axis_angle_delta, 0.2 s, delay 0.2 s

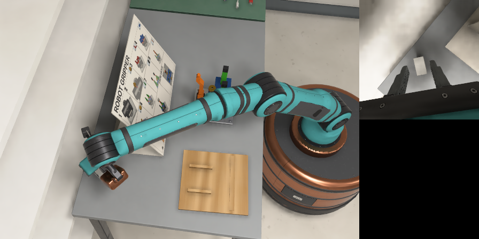R 1076 53 898, 16 -32 -93, -89 -45 0, 46. Camera 1012 660 2082, -18 -49 -85, -95 32 2

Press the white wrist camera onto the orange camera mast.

position: 0.1 -0.1 -4.2; rotation: -0.46 0.89 -0.03 0.2
